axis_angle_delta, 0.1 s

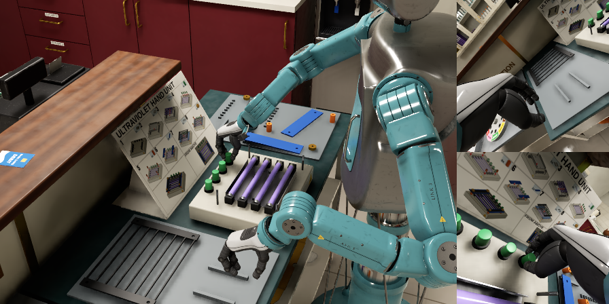R 488 -144 88, 0 0 -100, 88 -47 0, 12, tips 13 34 124, 24 61 125, 5 61 125. L 350 440 203, 0 0 -100, -98 18 0, 30, tips 15 -24 124, 23 -69 125, 7 -70 125. Base. Camera 227 1266 1070, 15 -81 -56, -99 -17 -2

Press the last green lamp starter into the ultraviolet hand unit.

right position: 0.1 0.0 0.2; rotation: 0.00 -0.73 -0.68 0.2; gripper: 0.0; thumb: 0.3 1.5 -0.5; index: -0.2 -0.7 -0.2; middle: 0.0 -0.8 -0.3
left position: 0.0 0.0 0.0; gripper: 3.0; thumb: 0.0 -0.1 0.0; index: 0.0 0.0 0.0; middle: 0.0 0.0 0.0
base: 0.0 0.0 0.0
